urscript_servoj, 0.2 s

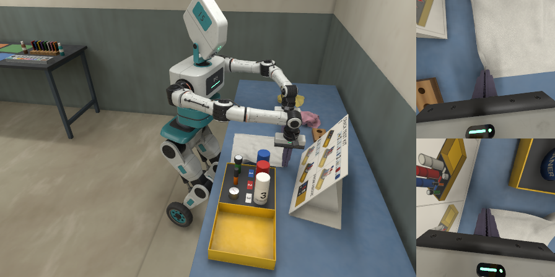R joints 95 19 -102 39 -74 88 -88, 630 -216 21, -3 8 -100, -95 -30 0, 2. L joints 95 6 -96 60 -82 83 -18, 560 1 21, 3 -9 -100, -95 -31 0, 2. Torso joints 279. Base. Camera 813 -1298 888, -40 72 -57, 88 48 -1
servoj([1.6660, 0.3235, -1.7809, 0.6834, -1.2834, 1.5297, -1.5348]) # right
rq_move(251) # right
servoj([1.6558, 0.1063, -1.6698, 1.0537, -1.4273, 1.4452, -0.3219]) # left
rq_move(251) # left
set_torso([0.279])
set_base([0.000, 0.000, 0.0000])

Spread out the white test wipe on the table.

servoj([1.6629, 0.3107, -1.7818, 0.6623, -1.2882, 1.5257, -1.5437]) # right
rq_move(255) # right
servoj([1.6533, 0.1043, -1.6704, 1.0404, -1.4293, 1.4438, -0.3322]) # left
rq_move(250) # left
set_base([0.000, 0.000, 0.0002])
